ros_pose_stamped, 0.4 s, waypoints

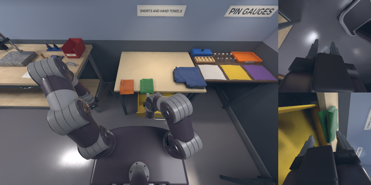R 486 -82 801, 96 0 -29, 29 -1 96, 76. L 335 350 893, 1 0 -100, -82 -58 -1, 41. Base. Head 0 56. Camera 12 2 1594, 56 0 -83, 0 -100 0
right_pose: {position: {x: 0.4862, y: -0.0821, z: 0.8012}, orientation: {x: 0.570, y: 0.566, z: 0.423, w: 0.419}}
right_gripper: {position: 0.0757}
left_pose: {position: {x: 0.3350, y: 0.3503, z: 0.8928}, orientation: {x: -0.888, y: 0.460, z: -0.004, w: 0.002}}
left_gripper: {position: 0.0407}
base: {forward: 0.0000, left: 0.0000, turn_left: 0.000}
head: {pan: 0.002, tilt: 0.979}

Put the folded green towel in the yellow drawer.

right_pose: {position: {x: 0.5497, y: -0.0826, z: 0.8014}, orientation: {x: 0.566, y: 0.564, z: 0.426, w: 0.424}}
left_pose: {position: {x: 0.3353, y: 0.3503, z: 0.8927}, orientation: {x: -0.888, y: 0.460, z: -0.004, w: 0.003}}
